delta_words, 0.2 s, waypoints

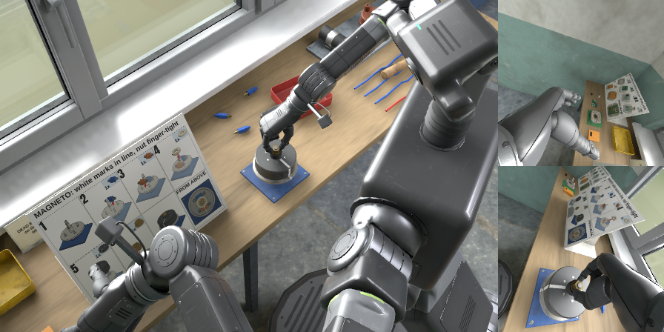R 52 1114 850, 0 100 -1, -95 0 -31, 6, tips 14 32 124, 16 61 125, 6 45 63, -10 43 56, -22 42 51. L -274 775 294, -66 65 38, 38 -14 91, 96, tips 15 12 123, 21 -106 124, 4 -106 125, -13 -107 122, -28 -104 102. Base. Camera 1237, -1 81 58, 100 2 0

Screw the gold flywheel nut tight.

R down 1 away 1 cw 18 close 6t503519493i503482493m500499501r500500500l500500500 L right 0 tipaway 0 B500501500
